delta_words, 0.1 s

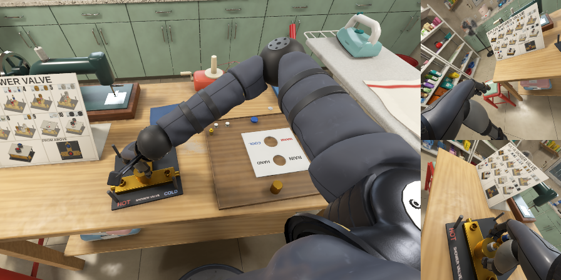R -210 513 308, 0 100 0, -82 0 57, 38, tips 13 20 124, 24 72 125, 6 73 125, -10 40 59, -21 40 54. L -524 280 -102, 0 100 0, 65 0 -76, 96, tips 15 12 123, 21 -106 124, 4 -106 125, -13 -107 122, -28 -104 102. Base. Head -30 50. Camera 594, 0 77 64, 100 0 0

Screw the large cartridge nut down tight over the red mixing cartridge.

R left 1 away 1 cw 23 close 15t504526493i498488497m500487496r500501499l500501499 L left 1t500500500 B500500500
